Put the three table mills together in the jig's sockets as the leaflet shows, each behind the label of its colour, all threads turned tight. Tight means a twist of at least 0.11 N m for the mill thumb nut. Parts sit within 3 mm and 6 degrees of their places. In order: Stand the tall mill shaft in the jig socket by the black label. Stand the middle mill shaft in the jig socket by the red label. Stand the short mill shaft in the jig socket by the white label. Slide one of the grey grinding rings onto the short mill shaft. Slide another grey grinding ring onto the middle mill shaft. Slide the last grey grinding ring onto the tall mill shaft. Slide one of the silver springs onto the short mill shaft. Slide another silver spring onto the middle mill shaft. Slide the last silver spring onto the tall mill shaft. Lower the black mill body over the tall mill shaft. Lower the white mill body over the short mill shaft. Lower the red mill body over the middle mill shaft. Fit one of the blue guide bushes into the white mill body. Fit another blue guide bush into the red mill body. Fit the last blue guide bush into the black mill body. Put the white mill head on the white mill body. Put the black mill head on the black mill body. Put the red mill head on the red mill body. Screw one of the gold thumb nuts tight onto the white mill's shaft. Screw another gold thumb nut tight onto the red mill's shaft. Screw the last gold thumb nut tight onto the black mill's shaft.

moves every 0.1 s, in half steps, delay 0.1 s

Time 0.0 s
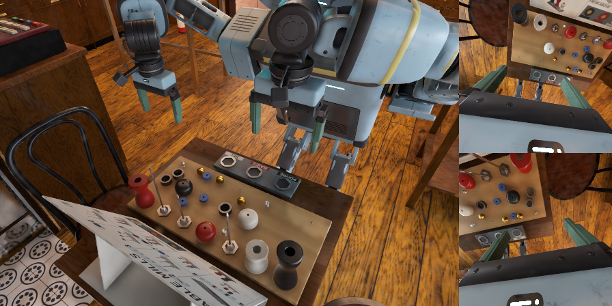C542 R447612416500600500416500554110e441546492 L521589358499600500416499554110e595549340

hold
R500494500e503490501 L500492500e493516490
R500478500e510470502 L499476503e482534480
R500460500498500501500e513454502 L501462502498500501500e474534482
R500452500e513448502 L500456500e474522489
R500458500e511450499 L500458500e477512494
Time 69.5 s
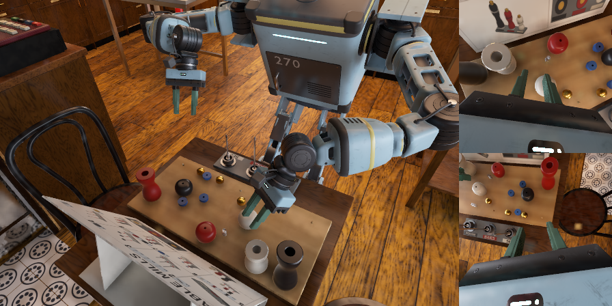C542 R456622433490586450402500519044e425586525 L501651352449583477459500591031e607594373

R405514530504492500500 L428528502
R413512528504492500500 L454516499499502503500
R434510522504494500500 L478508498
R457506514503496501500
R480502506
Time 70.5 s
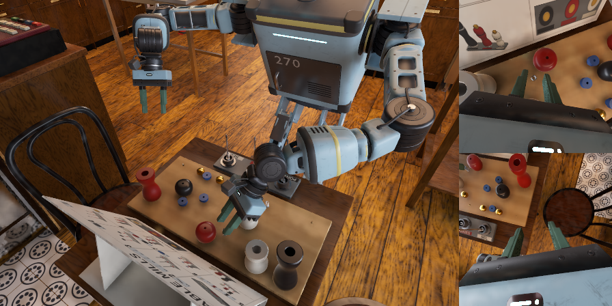C542 R433626441495588453401501512051e428584543 L487656352447582478461500592031e591598377

hold
L499510498
L496522497
L497530499
L498526501
L500516500
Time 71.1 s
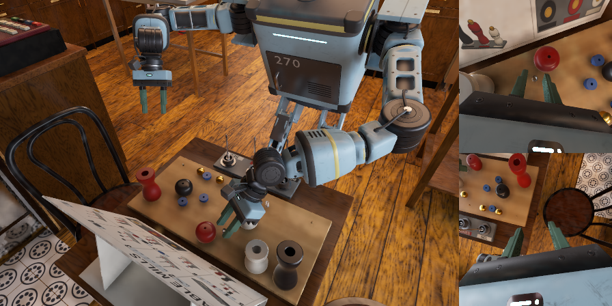C542 R433626441495588453401501512051e428584543 L486660352447582478461500592031e590600378

hold
hold
L500500500498500501469
hold
hold
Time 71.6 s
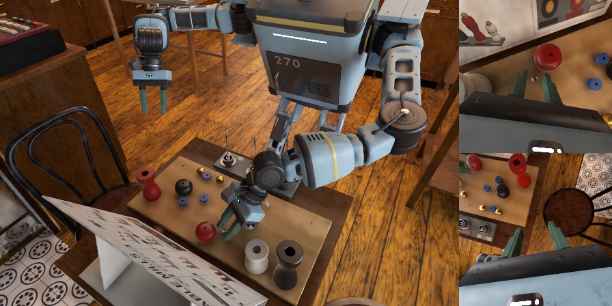C542 R433626441495588453401501512051e428584543 L486662352447581478461500592030e590602378

hold
hold
hold
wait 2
L500486500
L500466500
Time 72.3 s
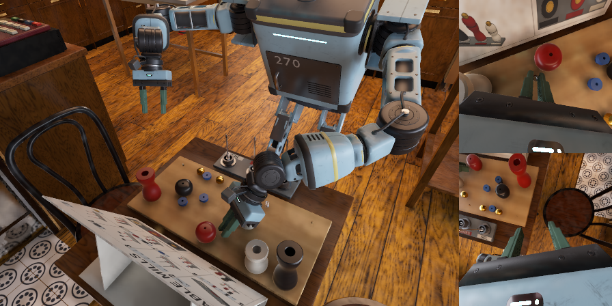C542 R433626441495588453401501512051e428584543 L486662352447581477461500592010e590602378

L502440504
L505422513
L511410524502498499500
L514410535
L520420550499498498500
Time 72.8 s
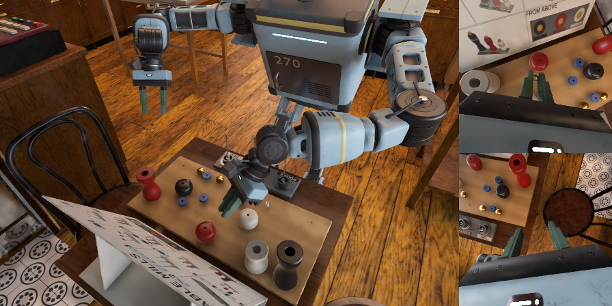C542 R433626441495588453401501512051e428584543 L488643356447581477460500592010e593593375

L525430564500498500500
L531442574500496500500e525464491
L533452582502496499500e521466493
L536466588502496499500
L536474589502496499500
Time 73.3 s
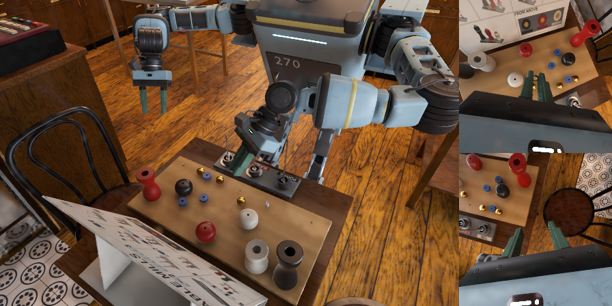C542 R433626441495588453401501512051e428584543 L496626375447581475458500591010e600583372

L537484591500496500500
L537490591500496500500
L536496592502496499500
L534498584
L525502564499498498500
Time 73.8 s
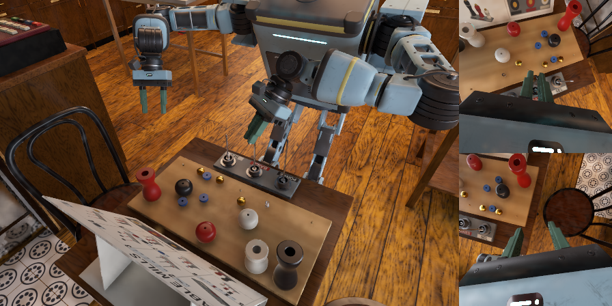C542 R433626441495588453401501512051e428584543 L507623400448581474454500589010e600580372

L515502542
L509502520
L503502505502500499500
hold
hold
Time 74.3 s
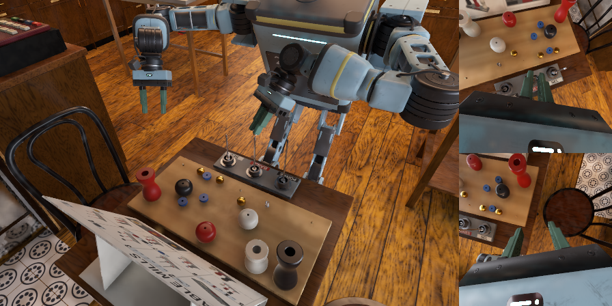C542 R433626441495588453401501512051e428584543 L510623408449582473453500589010e597580373

hold
L500508500
L500518500501500502500
L500526500
L499532498
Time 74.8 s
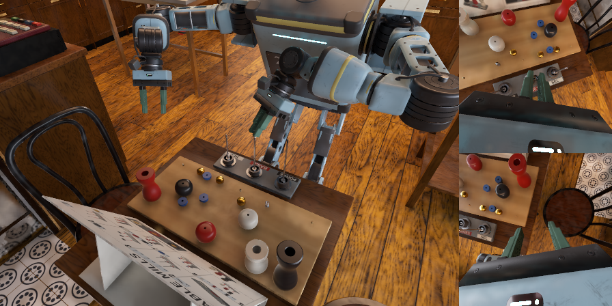C542 R433626441495588453401501512051e428584543 L510626408449582474453499589010e597582373

L499554498
L500576500
L501590502
L500594500e500552509
L500580500e500544509
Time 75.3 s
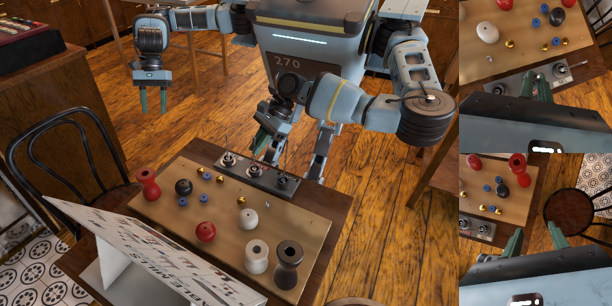C542 R433626441495588453401501512051e428584543 L510645407449582473453500588010e597592374

L501562502e502536508
L501542502e500520504
L500526500e499512503
hold
L500502500
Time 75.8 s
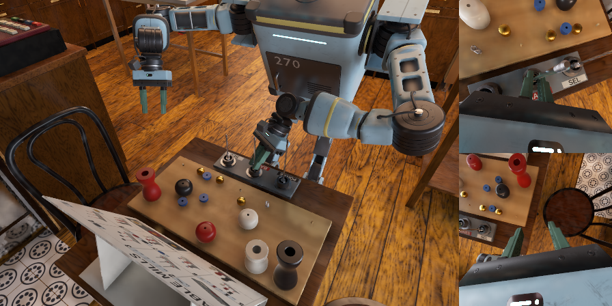C542 R433626441495588453401501512051e428584543 L510657407449581473453500588010e598600375

hold
hold
L502502499500500500516
hold
L500502500
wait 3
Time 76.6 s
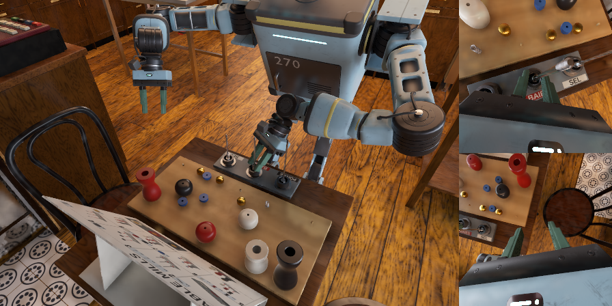C542 R433626441495588453401501512051e428584543 L510658407449581473453500588026e598601375

L500482500
L500462500
L500434500
L500410500
L500396500
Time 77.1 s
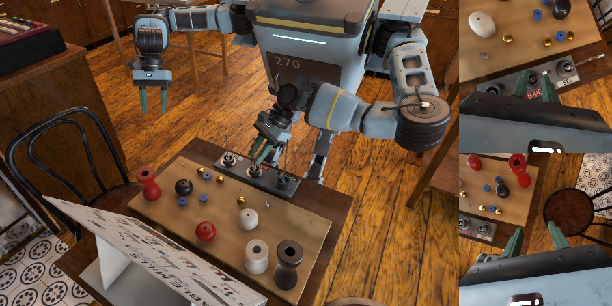C542 R433626441495588453401501512051e428584543 L510647407448581473453500589026e598596374

L500394500
L500392496
L502394490500502500500
L504406473500508500500
L509426452499514498500
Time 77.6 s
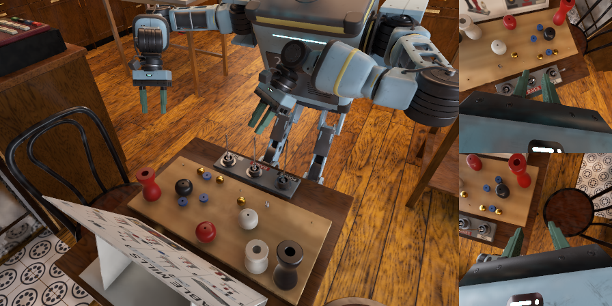C542 R433626441495588453401501512051e428584543 L510618406448581474455500589026e598578373

L514466429500522500500
L518508411500526500503
L519540408502526499500
L518556415500526500500
L515572426500522500500
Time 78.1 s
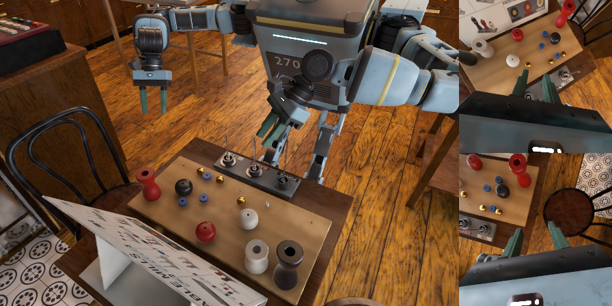C542 R433626441495588453401501512051e428584543 L514616385444582486475499597029e617578371

L514584441500518500500
L509598466
L504604486498504501500e506544506
L501606497e497544506
L500598500e495544507
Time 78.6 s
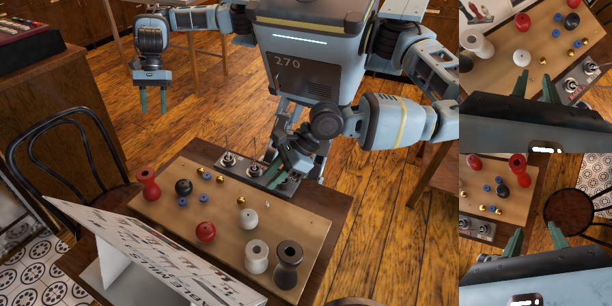C542 R433626441495588453401500512051e428584543 L516641374443582492486500599029e624590372

L501578502
L501548502
L501524502
hold
hold
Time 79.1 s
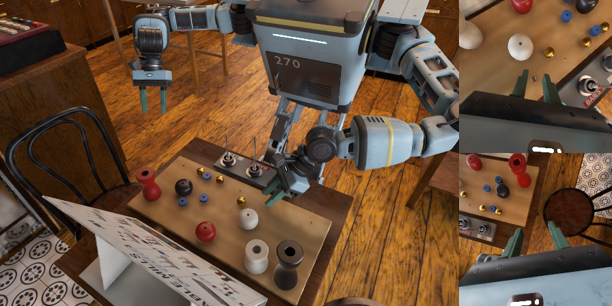C542 R433626441495588453401501512051e428584543 L517657374443582492486500599029e624599374

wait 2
L500512500
L500524500
L501528502
L500524500
L500516500
